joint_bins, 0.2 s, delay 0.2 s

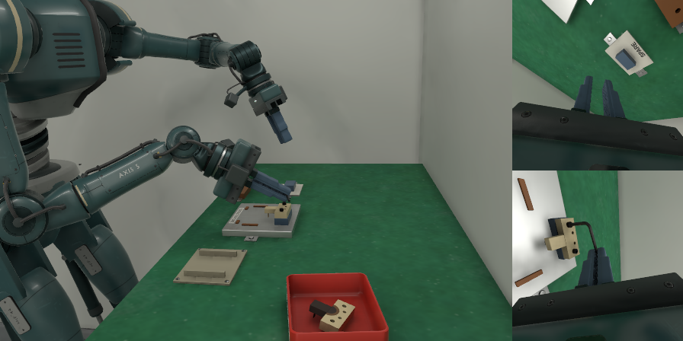R joints 7 3 -31 107 -18 -55 115, 527 -46 79, 86 16 -48, 47 11 88, 3. L joints 78 52 -87 114 -121 75 -86, 499 201 143, 42 -3 -91, -44 87 -23, 18. Torso joints 416. Base. Camera 655 -930 336, -19 95 -23, 98 19 -4

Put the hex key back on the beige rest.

131 133 128 130 140 128 123 0 128 128 128 128 128 128 128 41 128 128 128 128
